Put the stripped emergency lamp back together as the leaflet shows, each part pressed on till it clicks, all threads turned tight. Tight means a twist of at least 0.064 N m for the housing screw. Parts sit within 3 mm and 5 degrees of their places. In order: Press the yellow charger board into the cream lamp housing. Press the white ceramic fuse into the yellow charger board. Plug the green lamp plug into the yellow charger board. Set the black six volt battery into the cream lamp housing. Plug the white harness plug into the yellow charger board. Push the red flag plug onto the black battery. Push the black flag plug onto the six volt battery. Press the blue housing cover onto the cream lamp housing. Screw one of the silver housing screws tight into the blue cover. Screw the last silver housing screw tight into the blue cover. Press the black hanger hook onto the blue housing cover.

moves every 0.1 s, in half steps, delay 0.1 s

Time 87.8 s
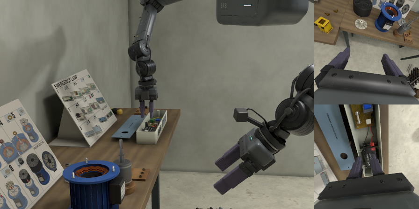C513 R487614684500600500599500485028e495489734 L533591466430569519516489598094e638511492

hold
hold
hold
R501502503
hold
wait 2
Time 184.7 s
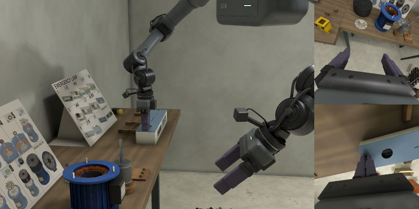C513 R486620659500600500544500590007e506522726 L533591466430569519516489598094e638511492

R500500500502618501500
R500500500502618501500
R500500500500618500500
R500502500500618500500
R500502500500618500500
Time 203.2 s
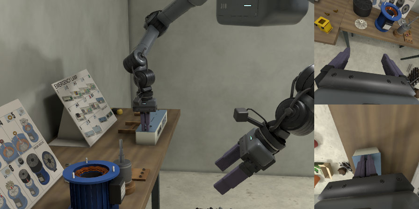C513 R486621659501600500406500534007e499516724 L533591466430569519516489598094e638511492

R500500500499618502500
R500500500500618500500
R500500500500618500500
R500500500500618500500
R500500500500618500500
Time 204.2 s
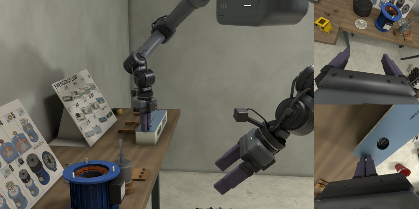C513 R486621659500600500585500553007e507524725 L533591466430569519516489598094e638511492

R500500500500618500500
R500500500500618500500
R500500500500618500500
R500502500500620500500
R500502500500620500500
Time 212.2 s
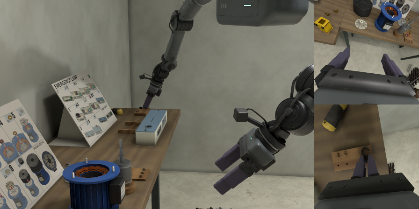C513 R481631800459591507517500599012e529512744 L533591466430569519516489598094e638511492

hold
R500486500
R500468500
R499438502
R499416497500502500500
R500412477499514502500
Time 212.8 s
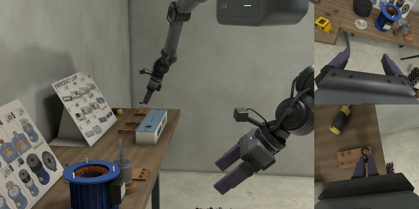C513 R482618800459591508517499598012e523495749 L533591466430569519516489598094e638511492

R504422451497528501500
R514450422498546499500
R519476401498562499500
R522492387498568499500
R523496385498568499500
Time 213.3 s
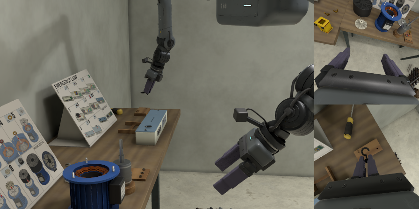C513 R485606779466590525560501580012e506469744 L533591466430569519516490598094e638511492

R522498387499570497500
R523498385499570497500
R525498384501570498500
R525500384500570500500
R522500387500568500500
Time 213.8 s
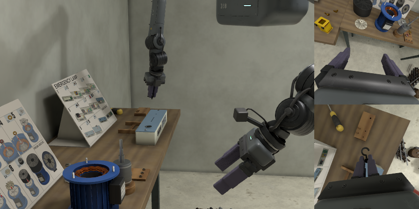C513 R492605747488591540596501527012e506468744 L533591466430569519516490598094e638511492

R520502393501564498500
R517516413501552498500
R514532435500538500500
R509538463498522499500
R503536486
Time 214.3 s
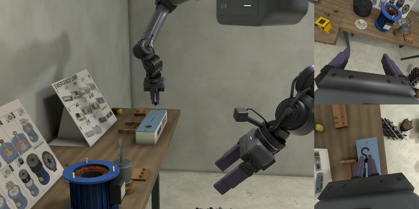C513 R497610727506591542599500486012e512492745 L533591466430569519516490598094e638511492

R500522500500502500500e513528498
hold
hold
R498500499
hold
hold
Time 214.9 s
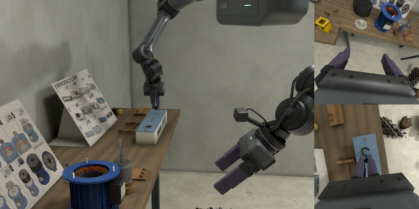C513 R497613727506591541599500485012e514496745 L533591466430569519516489598094e638511492

hold
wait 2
R499508502
R501518503
R501522503
R500522500
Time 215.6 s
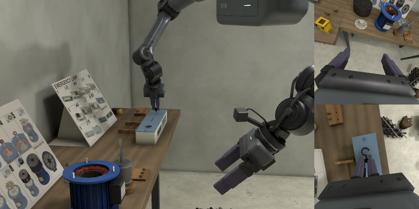C513 R497616727506591541599500485012e515498745 L533591466430569519516489598094e638511492

R500518500
R500514500
R500508500
hold
hold
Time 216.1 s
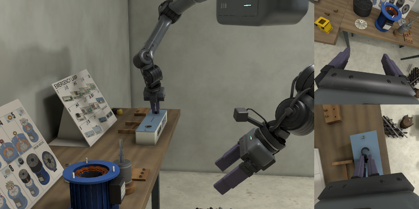C513 R497619727506591542599500485012e516501744 L533591466430569519516489598094e638511492

R502506501
R502510501
R502514501
R502518501
hold
hold
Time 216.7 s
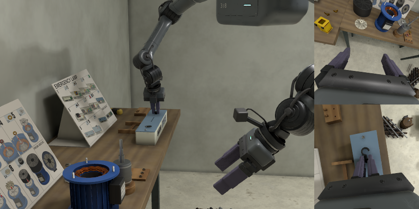C513 R497619727506591542599500485012e516502744 L533591466430569519516489598094e638511492

R502508501
R500502500500500500512
hold
R500500500
hold
hold
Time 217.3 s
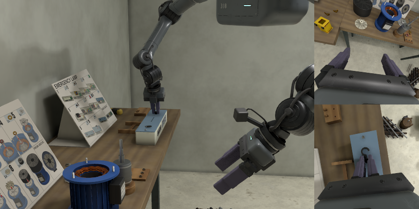C513 R497619727506591542599500485022e516502744 L533591466430569519516489598094e638511492

hold
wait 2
R500488500
R500470500499500502500
R500440500499500504500
R501416496497500508536
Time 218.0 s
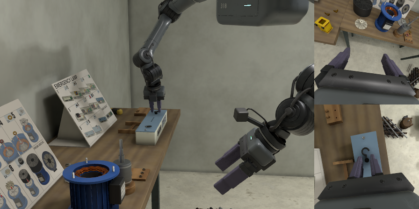C513 R497615727505591542599501485024e514495745 L533591466430569519516489598094e638511492

R505406485493494521500
R514406473488490534500
R519416469485492537500
R517430470486494535500e477386469
R511450481491494526500
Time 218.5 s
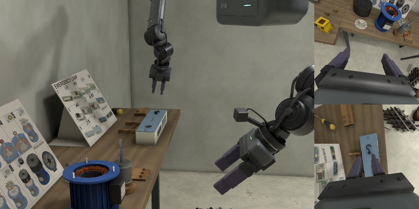C513 R500590721480592533596524490044e503458740 L533591466430569519516489598094e638511492

R506468489494496517500
R501486496
R500496500
hold
hold
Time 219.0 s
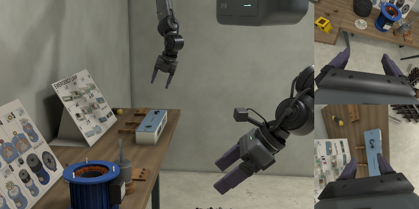C513 R501584719470591529594534491060e503452738 L533591466430569519516489598094e638511492

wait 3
R499502497
hold
R500500500
hold
hold
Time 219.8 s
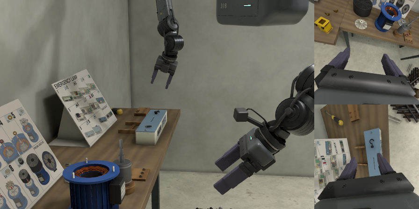C513 R501585719470591529593534491060e503453739 L533591466430569519516489598094e638511492

hold
hold
hold
hold
hold
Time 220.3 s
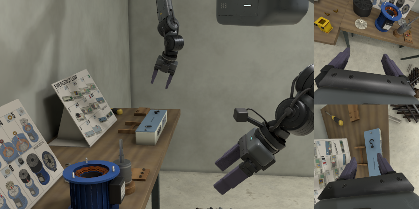C513 R501585719470591529594534491060e503453739 L533591466430569519516489598094e638511492

done
